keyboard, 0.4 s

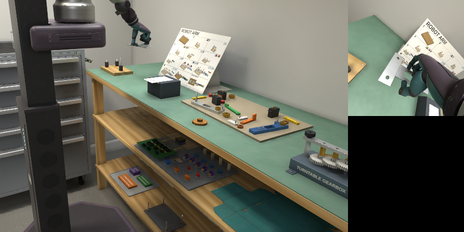R -163 272 1716, -1 100 0, 81 1 59, 22, tips 17 21 107, 17 71 108, 6 45 63, -10 43 56, -22 42 50. Base. Camera 1301, 1 36 93, 100 -4 0

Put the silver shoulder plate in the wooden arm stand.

> a66 w71 e1 x15
